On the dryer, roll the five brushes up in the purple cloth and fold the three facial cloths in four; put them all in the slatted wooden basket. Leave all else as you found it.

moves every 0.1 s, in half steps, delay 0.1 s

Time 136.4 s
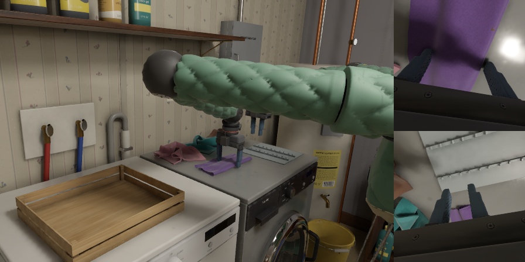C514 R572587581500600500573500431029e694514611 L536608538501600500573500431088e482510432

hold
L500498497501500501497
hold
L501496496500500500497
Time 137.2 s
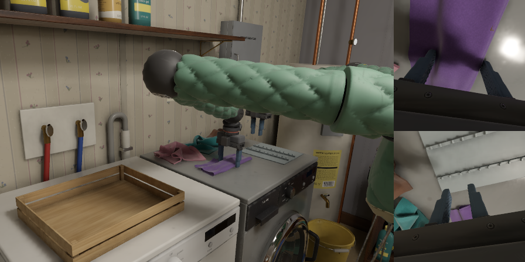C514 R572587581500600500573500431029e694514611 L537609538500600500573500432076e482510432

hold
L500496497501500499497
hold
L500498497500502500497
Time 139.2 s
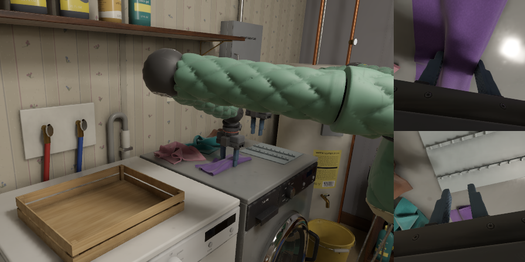C514 R572587581500600500573500431029e694514611 L536609538500600500573500431051e482509432

hold
hold
hold
L501498496500500500496
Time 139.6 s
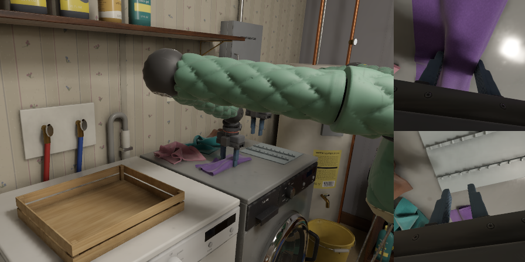C514 R572587581500600500573500431029e694514611 L536609538500600500573500431051e482509432

hold
R501496496 L510500490497500497506
hold
L511510486494500495506
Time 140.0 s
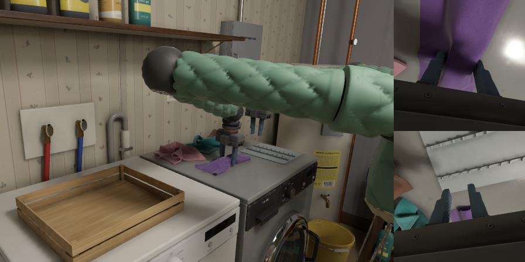C514 R572587581500600500573500431029e694514611 L536607538499600501573501431046e482508432

L501508496499500499506
L499500499500500500506
L499498499500500500506
L500496497500500500506
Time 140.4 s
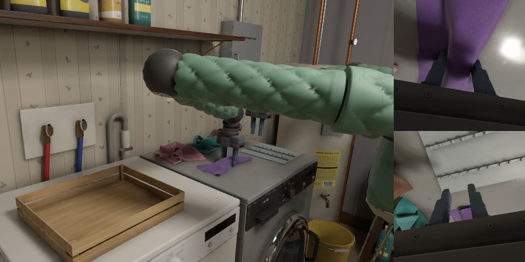C514 R572588581500600500573500431029e694514611 L536609538500600500573500431038e482509432

L501494496500500500506
L501496496500500500506
L500496497500500500506
hold
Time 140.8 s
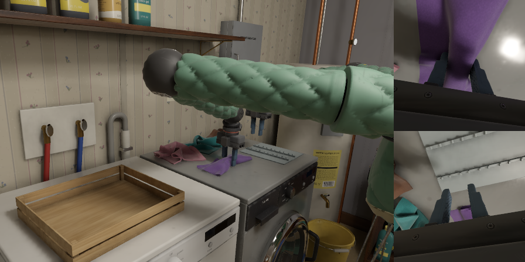C514 R572587581500600500573500431029e694514611 L537609537501600499573499431035e482509432

L493496504503500503506
hold
L500498497500500500506
L503500494499500499506
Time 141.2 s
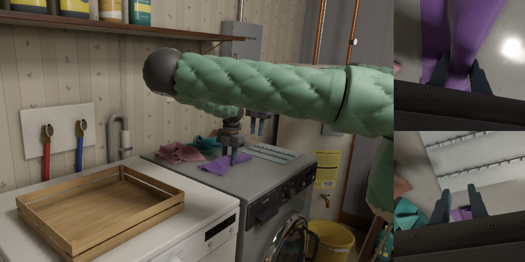C514 R572588581500600500573500431029e694514611 L536608538500600500573500431030e482509432

L500496497500500500506
L500492497500500500506
L501490496500500500506
L501488499500498500506
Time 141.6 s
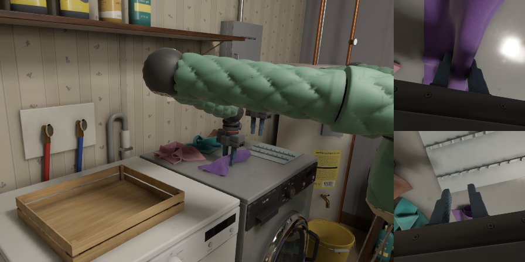C514 R572587581500600500573500431029e694514611 L536607538500600500573500431025e482508432

L501488499500498500506
L501488499
L500490497
L500490497
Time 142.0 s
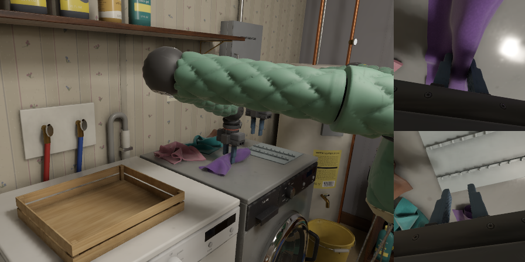C514 R572587581500600500573500431029e694514611 L536606538500600500573500432024e482508432

hold
hold
hold
L500496497501500501506
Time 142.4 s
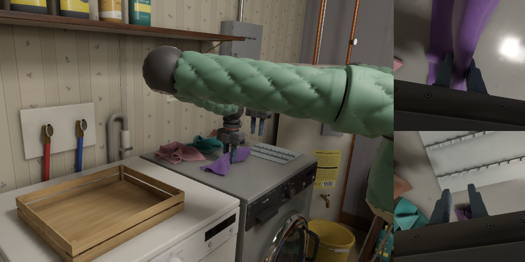C514 R572587581500600500573500431029e694514611 L536605538500600500573500432021e482507432

L500498497501500501506
L500498497500500500506
L500500497500500500506
L500500497500500500506
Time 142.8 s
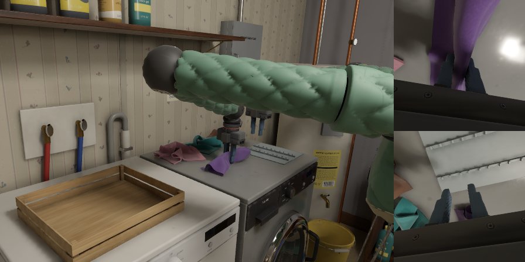C514 R572587581500600500573500431029e694514611 L536605538500600500573501432018e482507431

L500502497500500500506
hold
L501504496500500500506
hold
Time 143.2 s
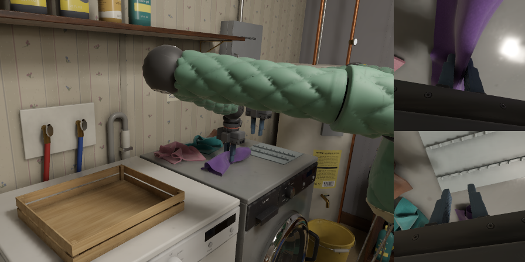C514 R572587581500600500573500431029e694514611 L536604538500600501573501432015e482507431

hold
L500504497
hold
hold
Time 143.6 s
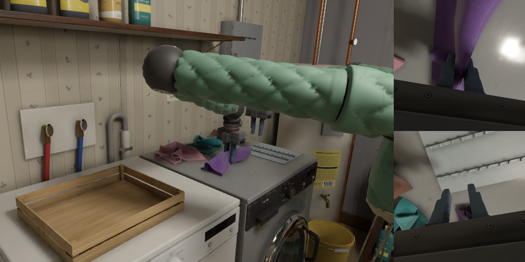C514 R572587581500600500573500431029e694514611 L536604538500600501573501432015e482507431

hold
L500504497500500500508
hold
hold
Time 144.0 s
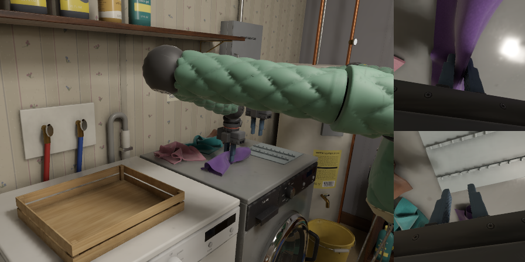C514 R572587581500600500573500431029e694514611 L536604538500600501573501432016e482507431

hold
hold
L501498496
L501492496499502499500
L501488496
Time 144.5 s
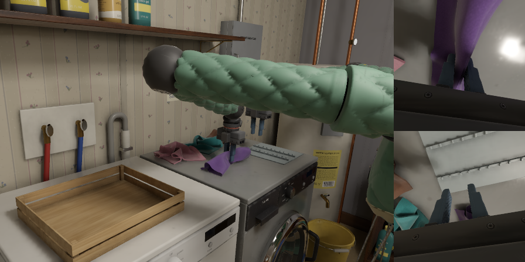C514 R572587581500600500573500431029e694515611 L536604538500600500573500432015e482507431

L500484497
L501484496500500500508
L501482496
L501482496
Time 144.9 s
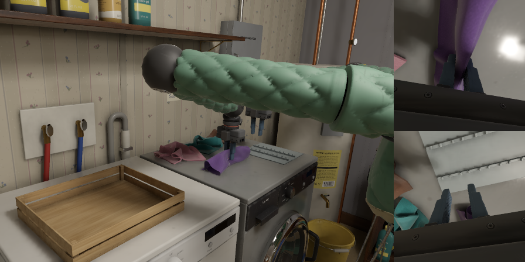C514 R572587581500600500573500431029e694514611 L536602538500600500573500431014e482506431

L501482496
L501482496e505496510
L501480496
L501478496
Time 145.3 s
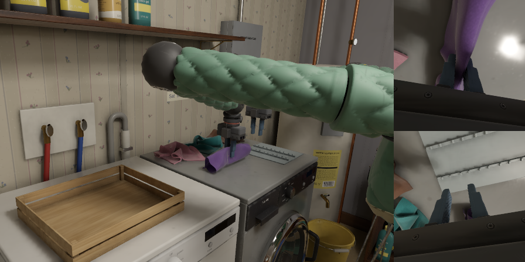C514 R572587581500600500573500431029e694514611 L537599537500600500573499431014e482503430

L501478496
L500476494
L500476494
L501474493
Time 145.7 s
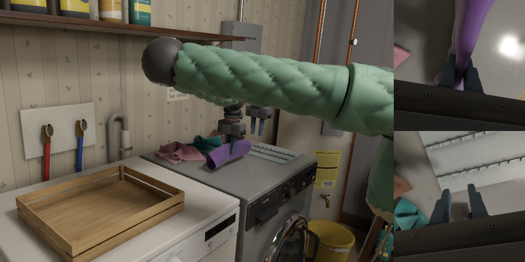C514 R572587581500600500573500431029e694514611 L537595537500600500573500431014e482502429

L501474493
hold
L501492496
hold
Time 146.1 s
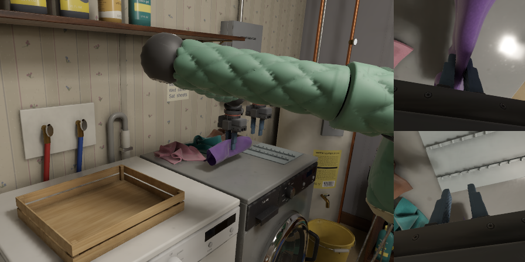C514 R572587581500600500573500431029e694514611 L537591536500600500573500431014e482500428

hold
hold
hold
hold
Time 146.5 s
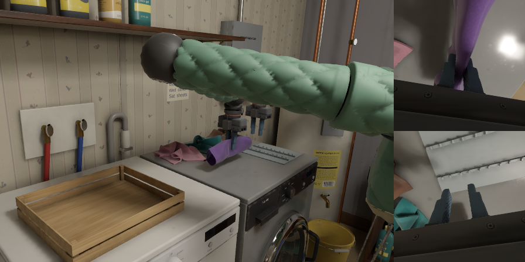C514 R572587581500600500573500431029e694514611 L537591536500600500573499431014e482500428

hold
hold
hold
hold
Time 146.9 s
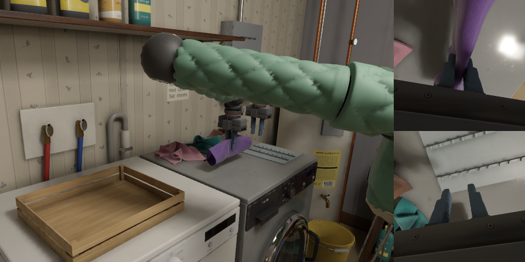C514 R572587581500600500573500431029e694514611 L537591536500600500573499431014e482500428

hold
hold
hold
hold
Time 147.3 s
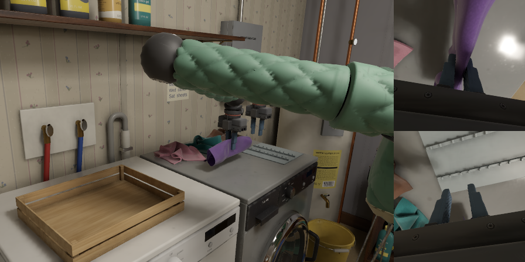C514 R572587581500600500573500431029e694514611 L537591536500600500573499431014e482500428

hold
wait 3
L490480488500496500500
L482464478501494501500e497484480
L475456471501492501500
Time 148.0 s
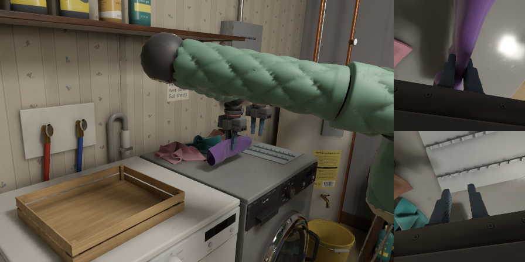C514 R572588581500600500573500431029e694514611 L535589535500600500574500433014e481498425

L475460468500490500500
L472468468500488500500
L469472466500488500500
L465480461500488500500e493496463
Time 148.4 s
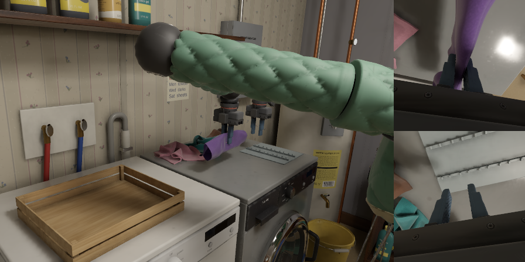C514 R572587581500600500573500431029e694514611 L530582529500600500578500438014e479495416

L462484459500486500500
L458486455500482500500
L458488452500480500500
L453490448500478500500
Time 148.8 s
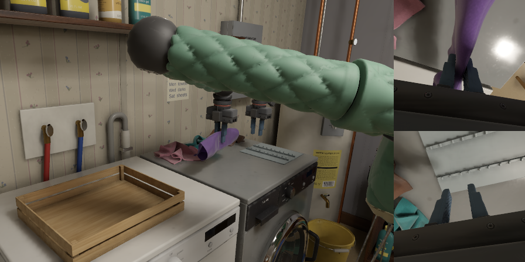C514 R572587581500600500573500431029e694515611 L522579521500600500585500447014e477494404

L449490446500478500500e494500445
L445488442499476501500
L443488441499476501500
L443490438500474500500
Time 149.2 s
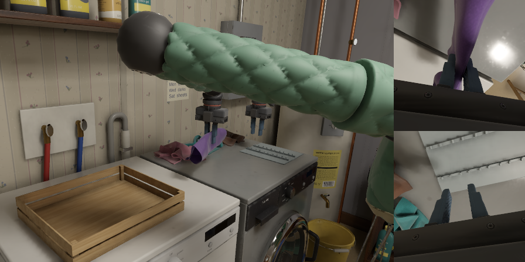C514 R572587581500600500573500431029e694515611 L512578510499600500592500461014e476493390

L439492437500472500500e498512435
L439492437500472500500e501506435
L440492438500474500500e502508439
L440494438500472500500e502516436
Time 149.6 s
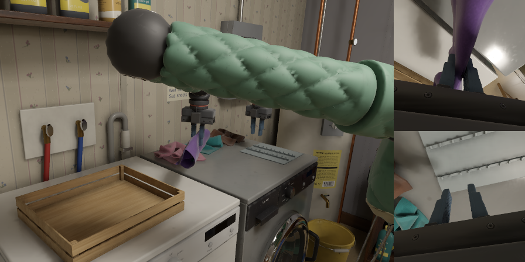C514 R572587581500600500573500431029e694515611 L499577498500600500598500480014e477495373

L440494438500472500500e504516440
L439494437499472501500e505516442
L439494437499472501500e507514446
L442496439500474500500e508512450
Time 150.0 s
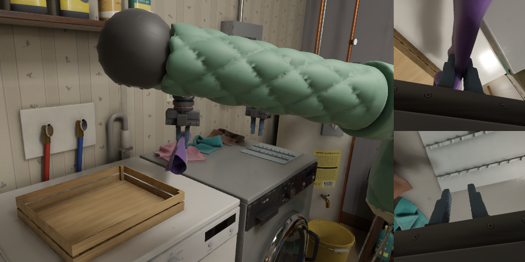C514 R572587581500600500573500431029e694515611 L486576485500600500600500500014e478498359

L443496444500476500500e509510453
L442496442500474500500e510510454
L443496444499474501500
L440496438499472501500
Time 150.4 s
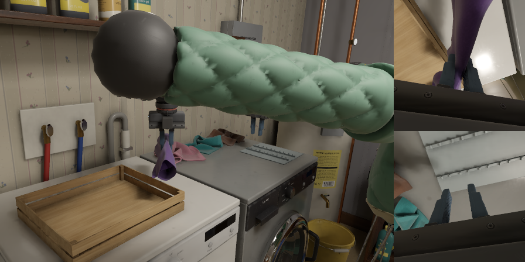C514 R572587581500600500573500431029e694515611 L473576473500600500598500518014e481500346

L440496438499472501500
L436498437500470500500
L434498435501468501500e512512464
L436498437501468501500e512508467
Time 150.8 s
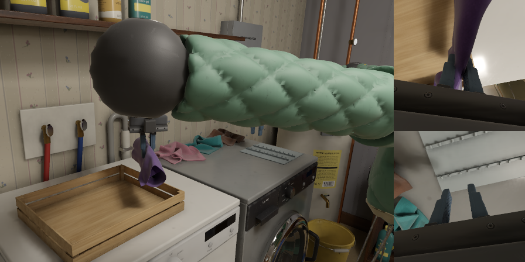C514 R572587580500600500573500431029e694515611 L460576460500600500592500538014e485503335

L436498437499470501500e510508471
L437500438499472501500e509512476
L440500441500472500500e508512480
L442498442500472500500e507510484
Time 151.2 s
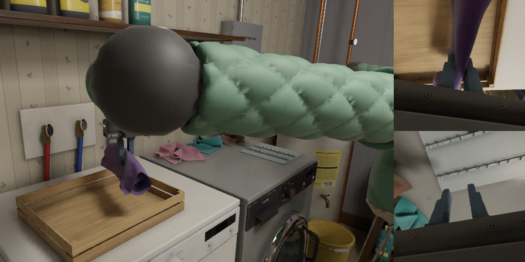C514 R572587580500600500573500431029e694515611 L447577447500600500582500557014e488506327

L446500446499476501500e504508490
L450500451499480501500e501508496
L456500456500482500500e501506496
L464500463500486500500e499506501
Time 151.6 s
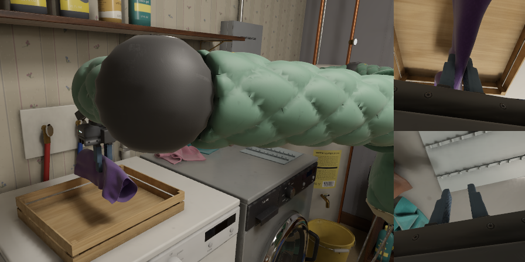C514 R572587580500600500573500431029e694515611 L435578437500600500572500570014e490508322

L468500467500490503500e500500500
L474502472500494503500e496502507
L478504474500496500500
L481508477500498500500
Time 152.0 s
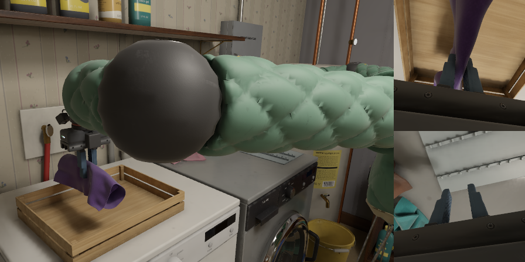C514 R572587580500600500573500431029e694515611 L428579430500600500567500574014e491509320

L481510477500498500500
L481514479500498500500
L484516482500498500500
L487518485
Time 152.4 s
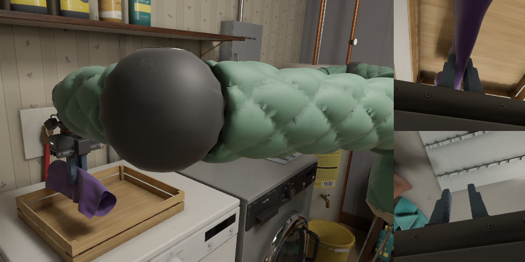C514 R572587580500600500573500431029e694515611 L424582425500600500566500575014e492511319

L491518486499498501500
L495520490
L498518493
L500510497
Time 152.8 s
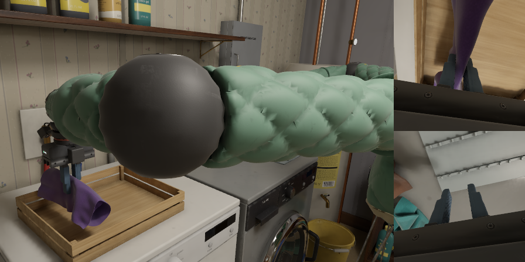C514 R572587580500600500573500431029e694515611 L421587423500600499565501576014e492512318

hold
hold
L503494500
hold
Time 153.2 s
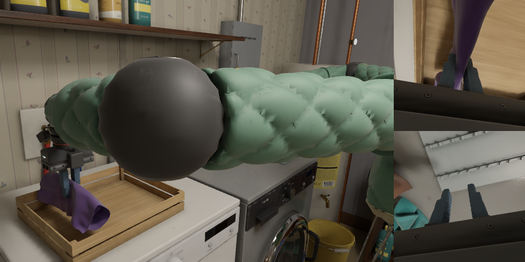C514 R572587580500600500573500431029e694515611 L421588423500600500565501576014e492512319

hold
hold
L504494501
hold
hold
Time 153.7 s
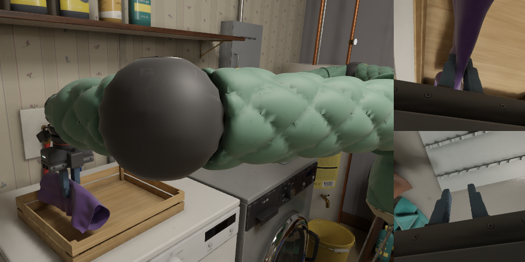C514 R572587580500600500573500431029e694515611 L421588423500600500565501576014e492512319

hold
hold
hold
hold
L504482501500496500500
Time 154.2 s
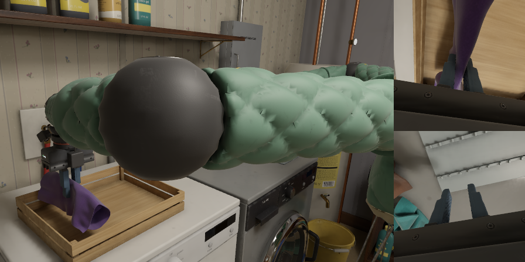C514 R572587580500600500573500431029e694515611 L421588423500600500565501576014e492512319

L506468503500494500500
L509460503503492500500e495486511
L509460503501490499500
L509464503500488500500
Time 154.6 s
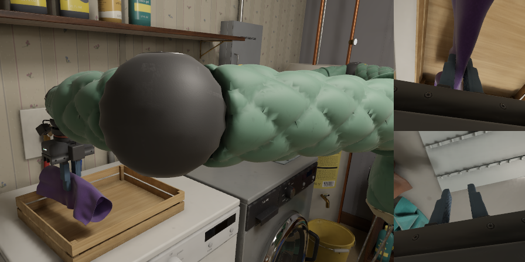C514 R572587580500600500573500431029e694515611 L422582423500600501560499580014e493510318

L509470503500488500500
L509472503500486500500
L509472503500484497500
L510474504500482497500
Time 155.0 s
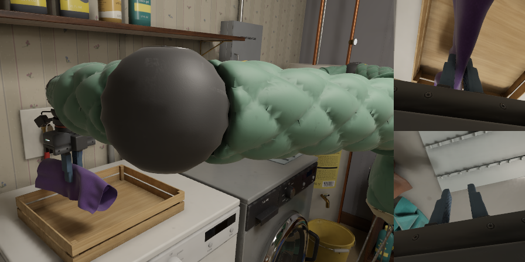C514 R572587580500600500573500431029e694515611 L423577424501600500552499585014e493509318

L510476504501480496500
L510476504501480496500
L509476503500478494500
L510476504498474493500
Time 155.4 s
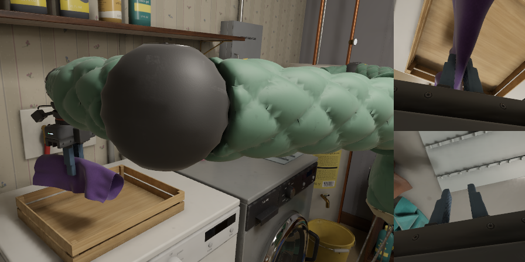C514 R572587580500600500573500431029e694515611 L425573425504600501539497592014e493509318

L510478504498472493500
L511480502498472493500
L511482502498470490500
L513482504498468490500e488484524
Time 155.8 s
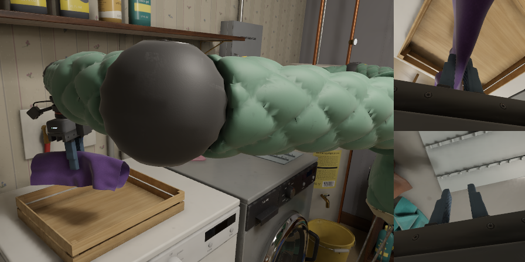C514 R572587580500600500573500431029e694515611 L426569425509600501520497598014e492508319

Re489496500 L510484504497466489500
L511486502495464490500
L511490502494464489500
L509492503496476493500
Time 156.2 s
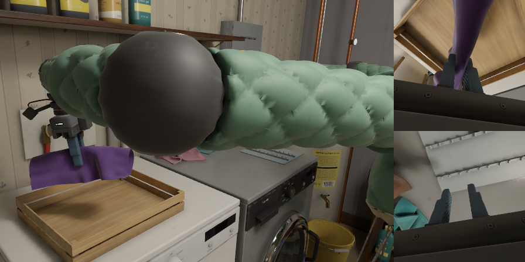C514 R572587580500600500573500431029e694514611 L428567426517599502494499600014e492506320

hold
hold
hold
hold
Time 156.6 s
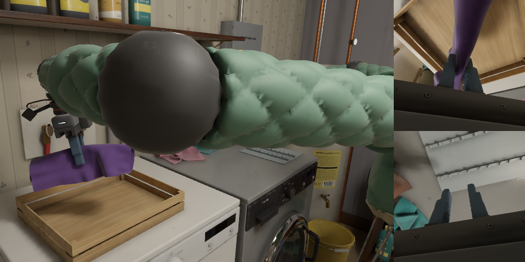C514 R572587580500600500573500431029e694514611 L428567426518598502490500600014e491506321

hold
hold
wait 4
L503496500501502501500
L501496499503514503500
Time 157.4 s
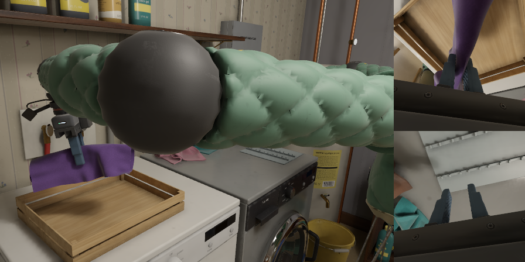C514 R572587580500600500573500431029e694514611 L428567426518598502491500600014e491506321

L500498497504528507500
L499500499505536510500
L499502499505536510500
L499504499503534508500
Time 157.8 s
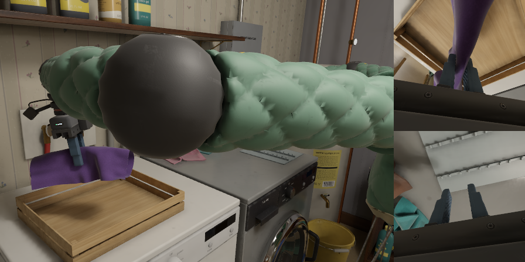C514 R572587580500600500573500431029e694514611 L427568426513599501510497599014e492507320

L497506497503532508500
L497508497503530508500
L497510497502528507500e493494513
L497510497502526507500
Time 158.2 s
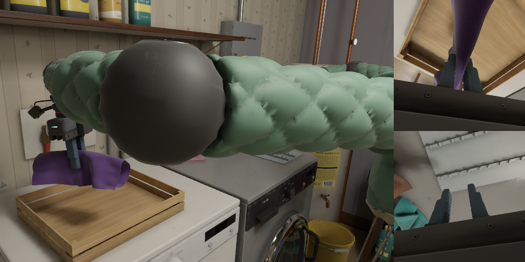C514 R572587580500600500573500431029e694514611 L426570425508600501532496595014e492508319

L497510497502526507500
L498512496500524506500
L498514496500522506500
L498514496502518504500
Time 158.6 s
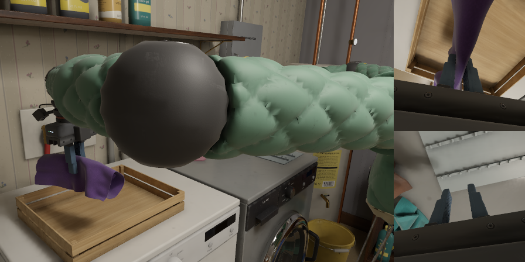C514 R572587580500600500573500431029e694514611 L425574425504600501549498587014e493509318

L498514496500514503500
L497512497500512503500
L497514497500512503500
L497518494500510503500
